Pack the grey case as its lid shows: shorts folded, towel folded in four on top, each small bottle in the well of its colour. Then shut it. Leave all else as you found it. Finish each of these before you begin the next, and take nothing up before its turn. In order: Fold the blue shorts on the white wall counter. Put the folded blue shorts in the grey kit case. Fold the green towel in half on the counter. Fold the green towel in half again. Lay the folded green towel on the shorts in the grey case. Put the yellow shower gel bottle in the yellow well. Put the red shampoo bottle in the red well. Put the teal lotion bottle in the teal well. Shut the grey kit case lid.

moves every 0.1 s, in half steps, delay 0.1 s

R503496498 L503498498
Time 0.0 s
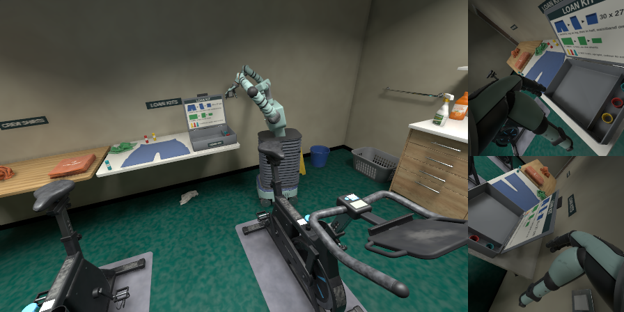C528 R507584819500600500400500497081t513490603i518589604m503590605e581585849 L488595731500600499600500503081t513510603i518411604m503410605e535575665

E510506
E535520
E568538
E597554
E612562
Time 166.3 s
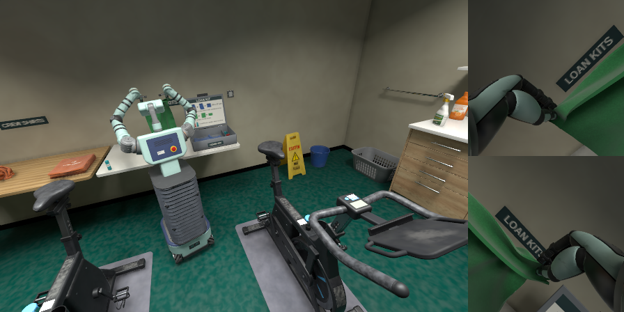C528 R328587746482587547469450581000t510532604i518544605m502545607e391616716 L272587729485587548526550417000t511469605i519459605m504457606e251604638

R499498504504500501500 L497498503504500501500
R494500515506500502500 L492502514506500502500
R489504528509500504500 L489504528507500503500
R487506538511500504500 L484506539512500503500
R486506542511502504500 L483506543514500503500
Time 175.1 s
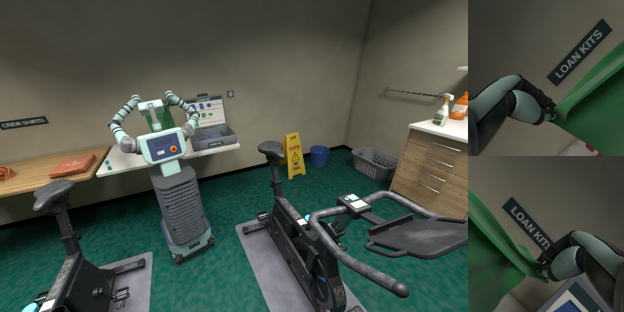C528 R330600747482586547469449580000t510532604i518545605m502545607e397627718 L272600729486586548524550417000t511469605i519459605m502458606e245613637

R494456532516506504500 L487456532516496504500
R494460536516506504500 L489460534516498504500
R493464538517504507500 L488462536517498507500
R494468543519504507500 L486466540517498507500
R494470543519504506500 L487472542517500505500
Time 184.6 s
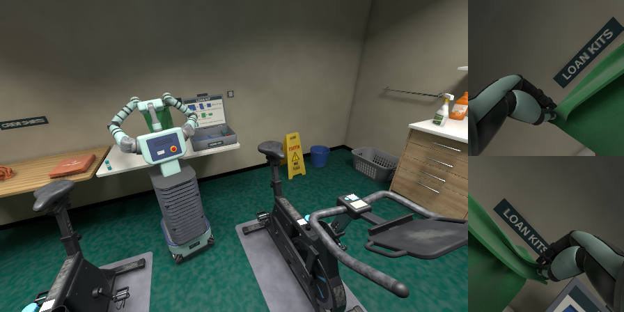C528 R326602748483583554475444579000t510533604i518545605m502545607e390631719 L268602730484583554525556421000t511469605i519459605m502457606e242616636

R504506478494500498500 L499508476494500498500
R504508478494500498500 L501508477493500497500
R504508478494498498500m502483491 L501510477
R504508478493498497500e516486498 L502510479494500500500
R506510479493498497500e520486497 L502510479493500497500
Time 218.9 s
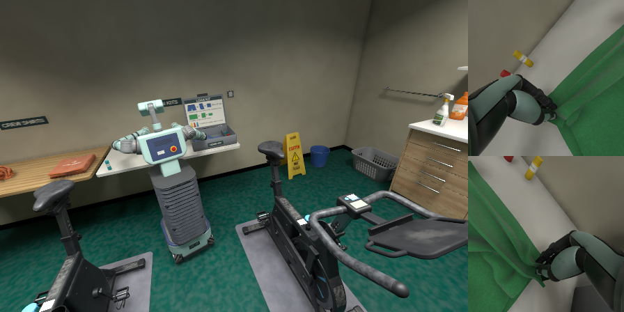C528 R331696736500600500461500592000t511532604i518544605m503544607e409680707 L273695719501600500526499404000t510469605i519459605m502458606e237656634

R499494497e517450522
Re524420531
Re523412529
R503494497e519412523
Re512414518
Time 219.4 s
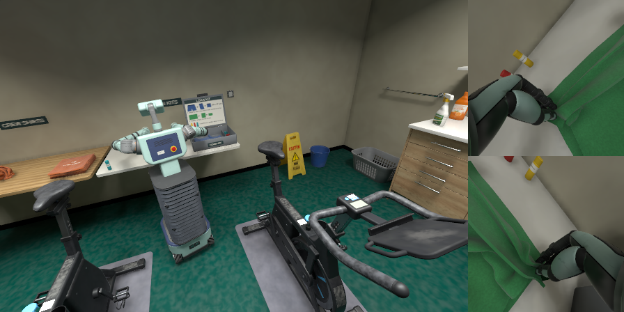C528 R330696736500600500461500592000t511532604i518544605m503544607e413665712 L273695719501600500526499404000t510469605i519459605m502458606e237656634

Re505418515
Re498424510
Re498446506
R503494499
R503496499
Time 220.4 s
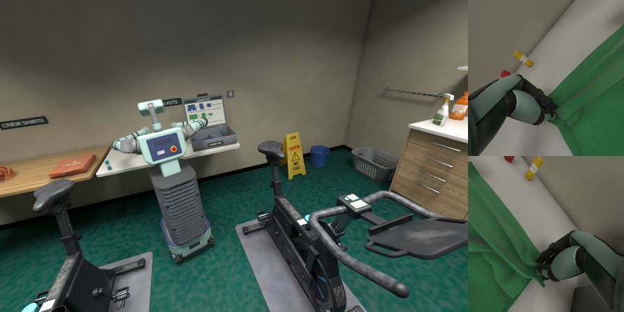C528 R331695736500600500460500592000t511532604i518544605m503544607e415644715 L273694719500600500526500403000t510469605i519459605m502458606e237656634

R502450490501494498500 L502446490
R503446488500494500500 L503442488500504500500
R503446488500494500500 L501442487500506500500
R503446488500494500500 L501444487
R503448488500494500500 L503444488500504500500
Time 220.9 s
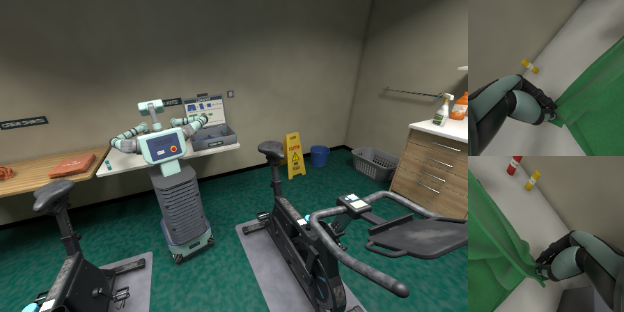C528 R331683734500600500456500590000t511532604i518544605m503544607e417638715 L274682717501600500522500403000t510469605i519459605m502458606e235649633

R503450486500492500500 L503446486500506500500
R504452484498492499500 L503448482497506501500
R506454481497492497500 L506446479496504500500
R506454474495492496500 L507446477494504500500
R505454470493492495500 L507446473494506500500
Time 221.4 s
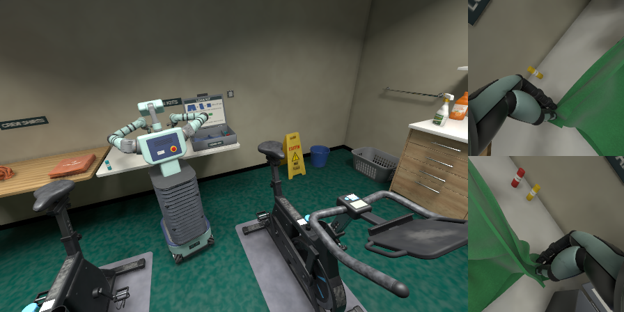C528 R332671730501600499450501587000t511532604i518544605m503544607e418631714 L275668713500600499518499402000t510469605i519459605m502458606e234640633

R507454466493492495500 L509444467492506499500
R508456462493490495500 L508446462492506499500
R509458461493490495500 L512450459492506499500
R510464459493490495500 L513456458492506499500
R513470458493490495500 L513462458492506499500
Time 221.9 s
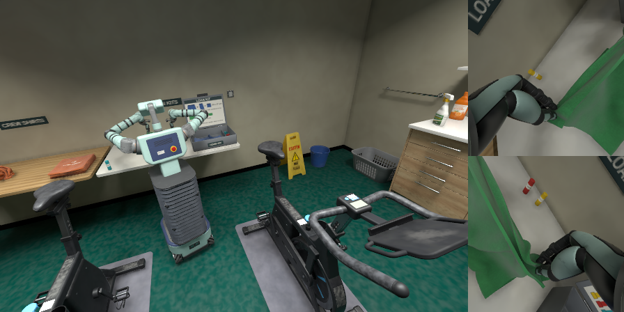C528 R334660721505600494443508582000t511532605i518544605m503544607e419624712 L278655704501600492513492401000t510468605i519459605m502458606e233630631

R513476458493492495500 L513472458492506499500
R513484458493492495500 L513482458492506499500
R511494455491494494500 L511492457490504498500
R511502455490496492500 L511500455486502499500
R514510454489496489500 L514508454486500499500
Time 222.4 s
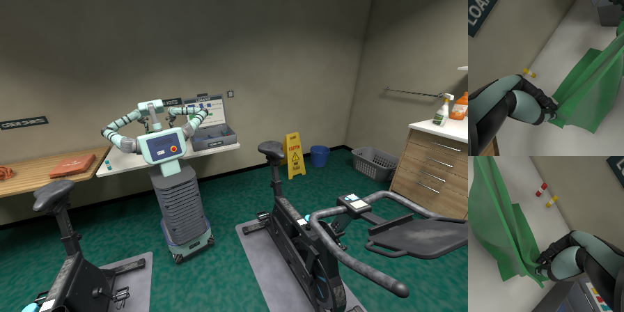C528 R337656710510599488438515577000t511532605i518544605m503544607e420620710 L281650693502599485509485402000t510468605i519459605m502458606e231623627

R515518452487496489500 L514512454486500499500
R515522452487498490500t506535480 L513518451486502499500e496502494
R515524452488498491500 L513522451486500499500
R513528456488498491500 L514524454484500498500
R513528458489498489500 L513524458484502498500
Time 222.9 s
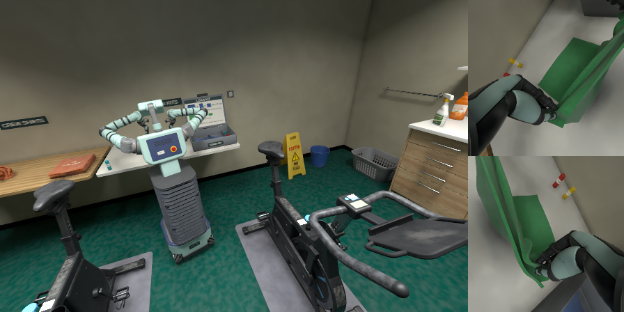C528 R341662698519596478438528573000t511532605i518544605m503543607e419619711 L285655681503596472509472404000t510468605i519459605m502458606e229622624

R512530459489498489500 L511526461486500499500
R512532464488498491500 L510530463486500499500
R511536466488500491500 L510536465486502499500
R511538466489500489500 L509536467486500499500
R508530473490500492500 L507530473487500499500
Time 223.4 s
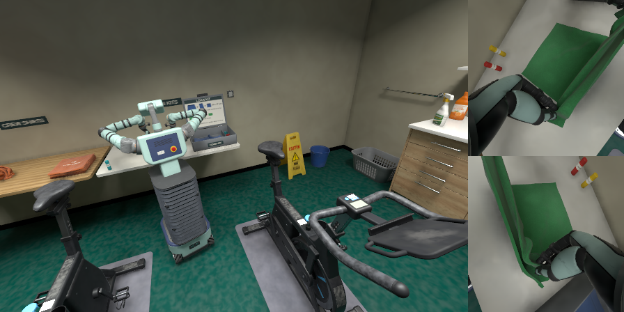C528 R344671688527591469440541569000t511532605i518544605m503543607e416622713 L288664671504591459508459409000t510468605i519459605m502458606e228623623

R506520479493500495500 L504520480491500501500
L503508486
hold
hold
R501498496
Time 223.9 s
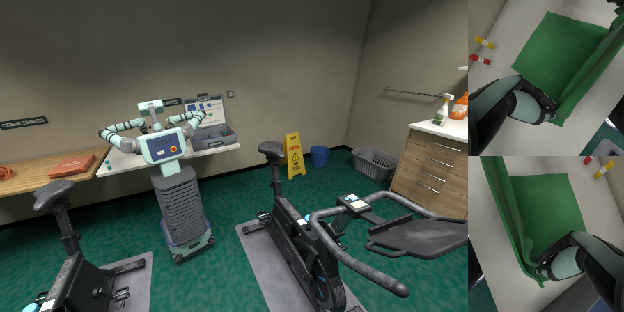C528 R345676683530589465442546567000t511532605i518544605m503543607e413624714 L289669666504588453508453412000t510468605i519459605m502458605e228624623

hold
hold
R500490504502500501500 L496490505503500499500
R497482512504502501500 L491484516506500500500e499508502
R494474521505504504500 L488476525510498502500e499506502
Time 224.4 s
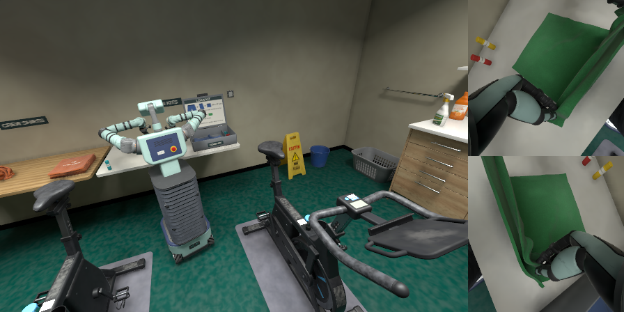C528 R344676684530589465442546568000t511532605i518544605m503543607e414624714 L289668668505589455508454411000t510468605i519459605m502458605e228625623

R492470527507506505500 L485472533512498503500
R492470531509506506500 L483472536512498503500
R492474531509506506500 L483476536513498501500
R491484533507506505500 L484484539513498501500
R490494535505508504500 L484494539510496502500
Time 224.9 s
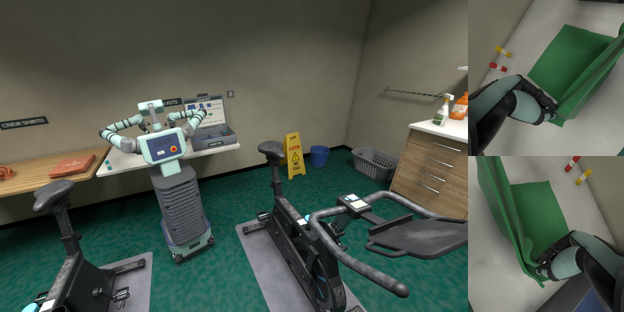C528 R341669693523592470444538574000t511532605i518544605m503543607e416621713 L285663678505593464511464407000t510468605i519459605m502458606e229625624

R490500537504508501500 L484500541507496503500
R492504538504508501500 L485504543507498503500
R492506538506508502500 L485508543508498501500
R491508539506508502500 L483510543508498501500
R489510539506508502500 L483512543507498503500e510532519
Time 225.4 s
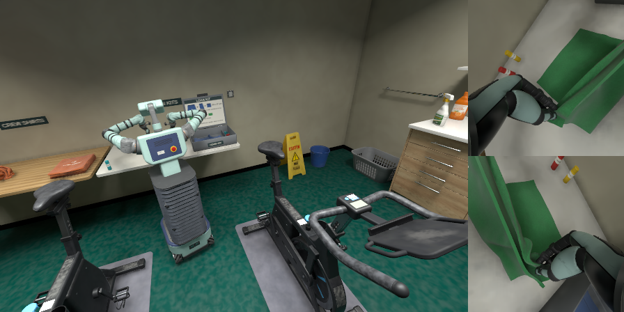C528 R338671704519594471449534579000t511532605i518544605m503543607e416623713 L281665691505595470514470406000t510468605i519459605m502458606e231628628

R490512537504508501500 L484514541507496503500
R492514536503508503500 L484514539508496501500
R493514534503508503500 L488516536506498500500
R492516531504506501500 L487518533506498502500
R492518531503506499500 L487522533
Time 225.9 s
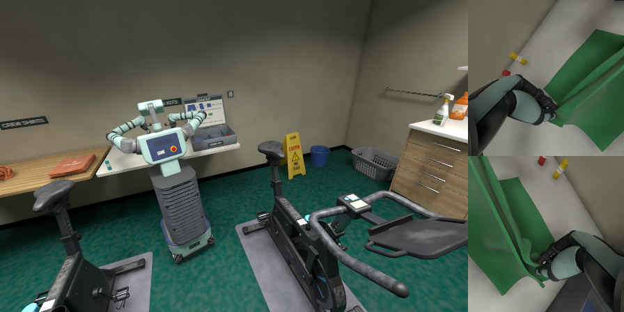C528 R335676715515595472455532583000t511532605i518544605m503543607e414627714 L277670703505597475517475405000t510468605i519459605m502458606e234635633

R493522529502508501500 L487528532504498501500
R493526527502508501500 L486530531
R493528527500506500500 L488532530504498501500
R493530527500506500500 L488534530
R493530527502508501500 L487536527504498501500
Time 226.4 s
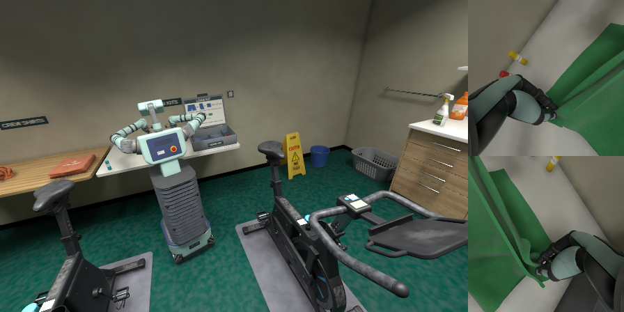C528 R332683724513595471460532586000t511532605i518544605m503544607e412632716 L274679713505597477519477405000t510468605i519459605m502458606e237642637

R493530527502508501500 L489536528504498500500
R494530526500506500500 L489534528506498500500
R494528526502506501500 L488534525
R494528526502508501500 L489534523504500501500
R494528526501508498500 L490534524504498501500
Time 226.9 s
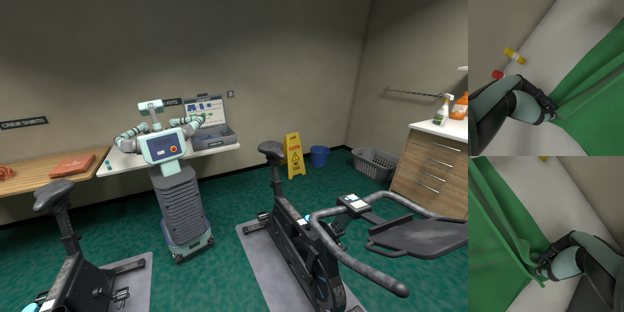C528 R330693732511595471466531589000t511532605i518544605m503544607e409638717 L271690721505598480521479404000t510468605i519459605m502458606e241649640

R495528524501506498500 L490536526506498502500
R495528524502506501500 L489534523
R496522520502506501500 L491528518
R497512512 L494518510504500501500
R500504504502502501500 L494506504
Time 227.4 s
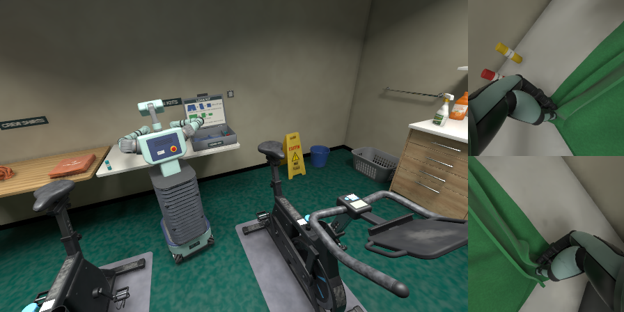C528 R328701739510595470471531591000t511532605i518544605m503544607e405643718 L269700728505598482522481404000t510468605i519459605m502458606e246654643

L496498499
R501496498
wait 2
Rt507534481m502485491 Li496522487
Rt504521490i498491495m501496496 Lt505478490i498510495m502502497
Rt502494499i499514501m500517500 L498496499t503506500i500485502m500483501
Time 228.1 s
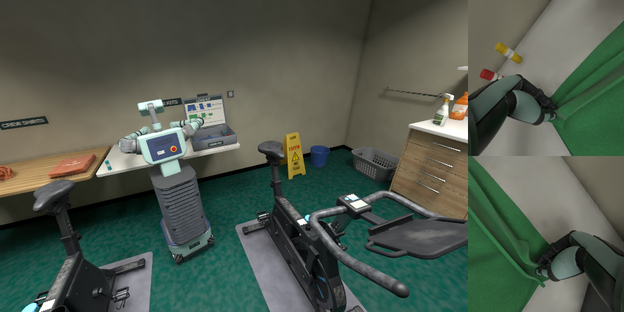C528 R328701739509595471472531591000t511532605i518544605m503544607e405644718 L269701729504598483522482404000t510468605i519459605m502458606e247655643

Rt502473500i500526501m501526499 Lt502526500i500470502m500469500
Rt502468501i500529500m501528499 Lt502532500i498468499m501473499
Rt501476500m501518499 L500494496500500500500t501524499i498478498m502484499
Rt500490499i500509499m500508499 Lt500510499m501493499
Ri500502500 Li499497500
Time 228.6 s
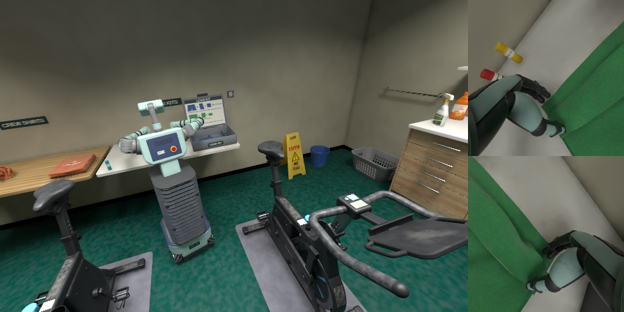C528 R328701739509595471472531591056t513505605i517574606m504574606e405644718 L269701729504598483522482404055t513495605i518427606m503427606e247655643

L501496498
R500496500
R500498500 L501498498
hold
L499498497
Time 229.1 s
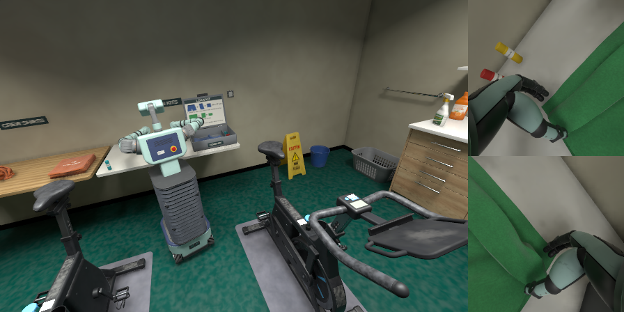C528 R328701739509595471472531591061t513503604i517576606m503576605e405644718 L269701729504598483522482404061t512498604i517424606m503424605e247655643

R498496499 L499498497
L501498498
hold
R501498498 L500498500
hold
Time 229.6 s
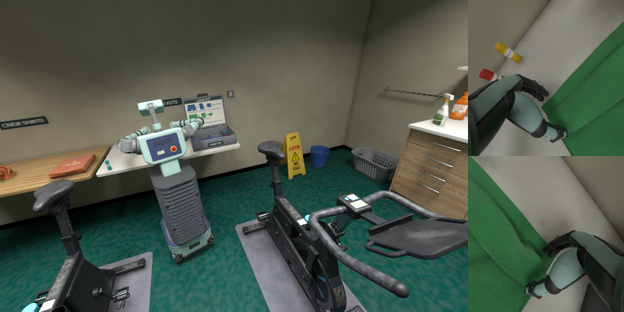C528 R328702740509595471472531591061t513503604i517576606m503576605e405644718 L269701729504598483522482404061t512498604i517424606m503424605e247655643

R500496500
L499498497
R499498497
R499498497
hold
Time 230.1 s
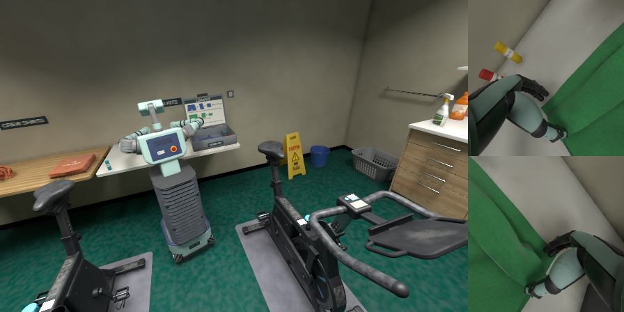C528 R328702740509595471472531591061t513503604i517576606m503576605e405644718 L269702730504598483522482404061t512498604i517424606m503424605e248656643

hold
R498494493504500501500t500498500i500502500m500503500 L504496495504498501500t500503500i500497500m500496500
R498492488509500504500t500492500i500508500m500508500 L508494490508498501500t500508500i500491500m500491500
R496490483517500505500t500491500i500508500m500509500 L510492487512498503500t500509500m500491500
R493490480521500506500i500506500 L513492484516498504500i500495499
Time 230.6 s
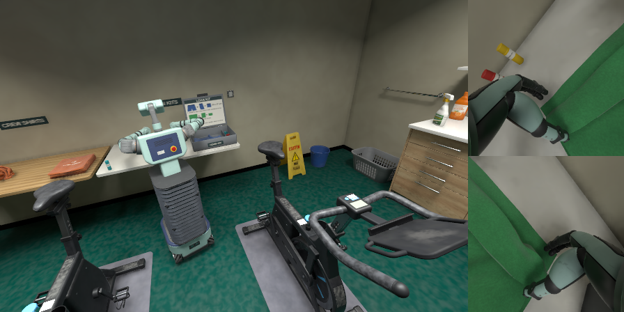C528 R328701739508597476471525592071t512497604i517582606m503581605e406644718 L270701729503599487523487404073t512503605i518417606m503418605e246656642

R493490480521500506500 L516492483517498505500
R494490483521500506500 L515492484517496505500
R494494487523500507500 L513496488516496504500
R494500489523500507500 L513500490514496503500
R493510491521500506500 L510508491514496503500
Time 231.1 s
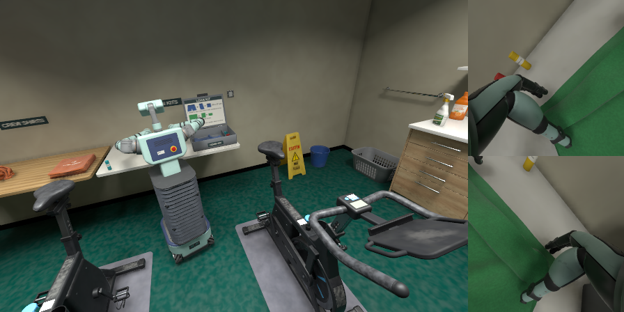C528 R326700736501600497471503596080t512493604i518585605m503585605e407644717 L274701726499600503526503404079t512507604i517418606m503415605e242659638

R492518493521500506500 L507516492514496503500
R492516493517500505500 L507514494510498502500
R496510494511500504500 L506508496507498503500
R498504495507500503500 L503502497
hold
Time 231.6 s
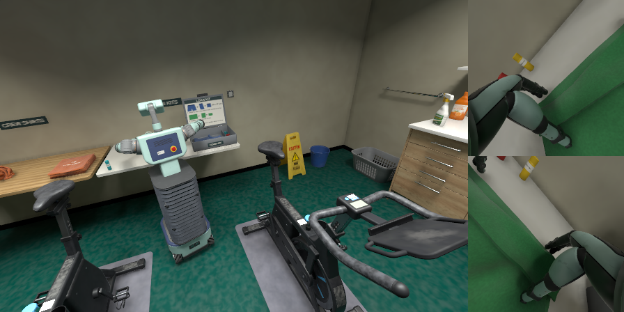C528 R324704735496599513471487595080t512493604i518585605m503585605e406649717 L275704725496599513529514405079t512507604i517418606m503415605e241663635

hold
hold
R499496504 L499498502
R496496509 L497498507
R495496513 L495496513
R494496519 L493496517
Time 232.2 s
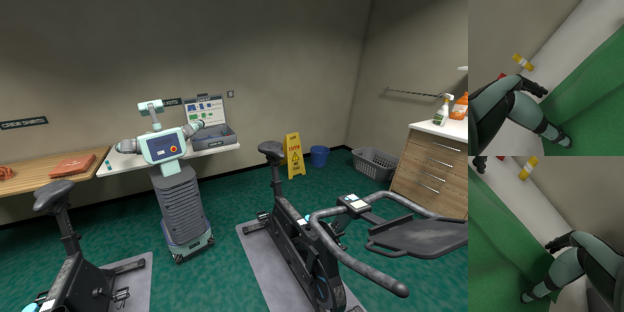C528 R323704736496599513471486595080t512493604i518585605m503585605e405650717 L275704726496599513529514405079t512507604i517418606m503415605e242664636

R494496521 L495496517
R492496520 L495496517t501499500
R492496520 L493496519
R494496521 L493496519
R494496519 L493496517
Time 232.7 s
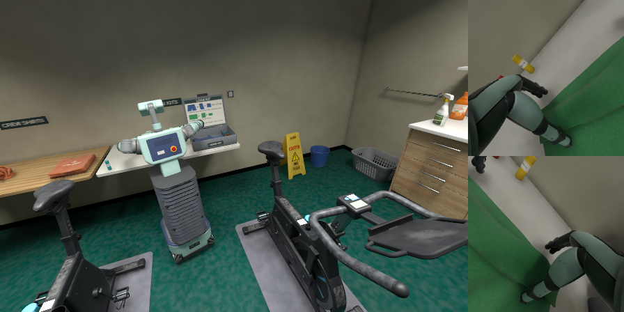C528 R321704742496599513471486595080t512493604i518585605m503585605e404650718 L273704732496599513529513405078t513507604i517418606m503415605e244663639

R494498519 L493496517
R494498521 L493496517
R492496520 L495496517
R492496520 L495498517
R493496519 L493496517
